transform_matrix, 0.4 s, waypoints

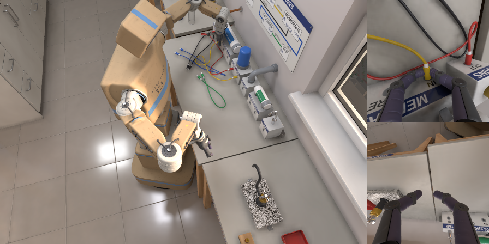R 386 -274 128, 38 1 -92, -24 97 -9, 23, tips 0 -20 146, 0 20 147. L 337 628 51, -6 34 -94, -31 89 35, 7, tips 0 10 144, 0 -13 145. Base. Camera 416 -836 1328, -14 51 -85, 98 17 -6
right matrix: -0.893 -0.241 0.381 0.386 -0.256 0.967 0.010 -0.274 -0.371 -0.089 -0.925 0.128; gripper: 0.023; thumb: 0.000 -0.020 0.146; index: 0.000 0.020 0.147
left matrix: -0.950 -0.307 -0.065 0.337 -0.310 0.887 0.343 0.628 -0.048 0.346 -0.937 0.051; gripper: 0.007; thumb: 0.000 0.010 0.144; index: 0.000 -0.013 0.145
base: 0.000 0.000 0.000

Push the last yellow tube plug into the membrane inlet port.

right matrix: -0.893 -0.233 0.386 0.386 -0.252 0.968 -0.001 -0.274 -0.374 -0.098 -0.922 0.129; gripper: 0.024
left matrix: -0.952 -0.301 -0.055 0.340 -0.302 0.890 0.343 0.627 -0.054 0.343 -0.938 0.052; gripper: 0.000; thumb: 0.000 -0.021 0.124; index: 0.000 0.033 0.111
